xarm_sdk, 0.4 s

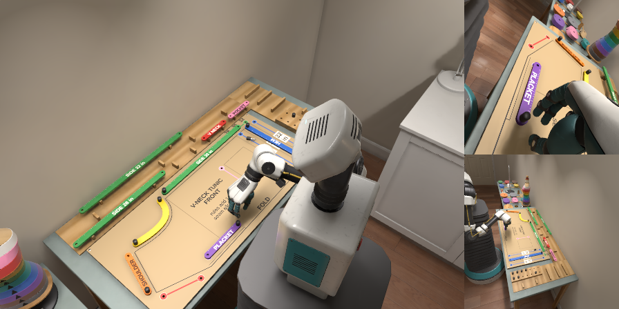R 287 -186 63, 1 3 -100, 34 94 4, 23, tips 15 29 124, 24 70 127, 6 65 126, -10 40 66, -21 39 59. Base. Camera -65 522 1248, 32 -58 -75, -87 -48 0
arm.set_servo_cartesian([287.2, -185.6, 63.4, 177.9, -0.1, 159.8])
arm.set_gripper_position(202)
arm.move_thumb(14.5, 29.3, 124.2)
arm.move_index(24.4, 69.6, 126.7)
arm.move_middle(6.0, 64.7, 125.6)
arm.move_ring(-9.7, 39.8, 65.8)
arm.move_little(-21.1, 38.7, 59.2)
base.move(0.0, 0.0, 0.0)

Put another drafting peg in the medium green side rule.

arm.set_servo_cartesian([291.6, -253.8, 79.3, 177.7, -0.4, 164.8])
arm.set_gripper_position(185)
arm.move_thumb(14.6, 29.7, 124.2)
arm.move_index(23.4, 64.6, 125.7)
arm.move_little(-20.8, 38.6, 59.2)
base.move(-0.2, 0.0, 0.0)
